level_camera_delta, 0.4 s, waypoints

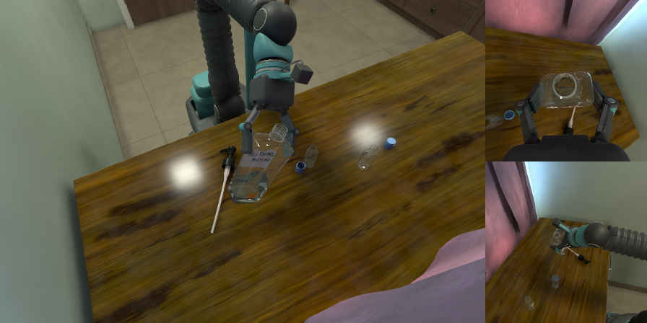R 33 411 286, -7 55 -84, -88 -43 -21, 78. Camera 578, -3 84 54, 100 4 0

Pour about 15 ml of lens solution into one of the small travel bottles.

R514504504485488528492
